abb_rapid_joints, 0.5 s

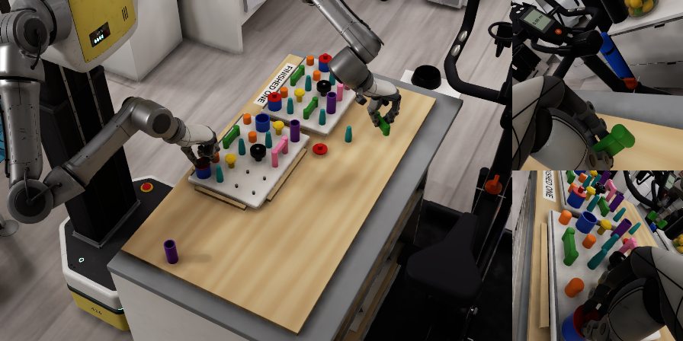R joints 22 43 -52 138 33 -72 20, 436 -86 912, -1 0 -100, 56 83 0, 9, tips 16 37 135, 26 62 136, 7 61 136, -11 47 60. L joints 73 37 -75 52 -132 72 -93, 805 259 923, 1 0 -100, -68 -74 -1, 7, tips 16 -35 134, 25 -59 135, 7 -58 135, -11 -46 60. Torso joints 804. Base. Camera 1244 -1077 2190, -37 58 -72, 86 50 -5
T_ROB_R: MoveAbsJ [21.6,43.3,-51.9,137.7,32.9,-72.0,20.3], vmax, fine, tool0;
T_ROB_R: g_MoveTo 8.8;
T_ROB_R: Set_thumb [16.2,36.6,134.6];
T_ROB_R: Set_index [26.3,61.6,135.8];
T_ROB_R: Set_middle [6.6,61.4,135.8];
T_ROB_R: Set_ring [-10.6,46.8,60.3];
T_ROB_L: MoveAbsJ [72.5,36.7,-74.7,52.4,-132.3,72.3,-92.9], vmax, fine, tool0;
T_ROB_L: g_MoveTo 7.3;
T_ROB_L: Set_thumb [16.0,-35.2,134.1];
T_ROB_L: Set_index [25.2,-59.4,135.1];
T_ROB_L: Set_middle [7.1,-58.2,135.3];
T_ROB_L: Set_ring [-10.8,-46.3,60.0];
Set_torso [804.0];
Set_base [0.0,0.0,0.0];

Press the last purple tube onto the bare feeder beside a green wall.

T_ROB_R: MoveAbsJ [22.7,44.6,-50.6,138.7,34.8,-72.9,20.9], vmax, fine, tool0;
T_ROB_R: g_MoveTo 38.4;
T_ROB_R: Set_thumb [13.3,21.2,134.6];
T_ROB_R: Set_index [25.3,78.4,135.8];
T_ROB_R: Set_middle [6.6,78.4,135.8];
T_ROB_R: Set_ring [-10.5,43.6,70.3];
T_ROB_L: MoveAbsJ [75.5,41.8,-77.5,79.7,-132.4,79.0,-87.2], vmax, fine, tool0;
T_ROB_L: g_MoveTo 0.0;
T_ROB_L: Set_thumb [16.0,-49.1,130.1];
T_ROB_L: Set_index [24.5,-52.9,132.3];
T_ROB_L: Set_middle [6.5,-51.0,132.0];
T_ROB_L: Set_ring [-10.7,-45.5,60.6];
Set_base [0.0,0.1,0.0];
